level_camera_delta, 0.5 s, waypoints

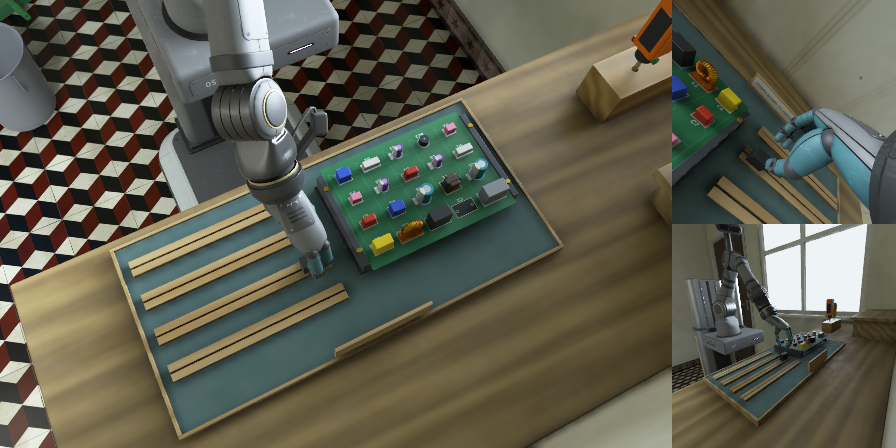R -30 711 258, 0 100 1, 45 1 -89, 25, tips 13 21 104, 20 58 105, 5 58 105. Base. Camera 796, 0 92 38, 100 -1 0

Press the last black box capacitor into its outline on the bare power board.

R500537501500499500497t500503500i500498500m500497500 B500500500
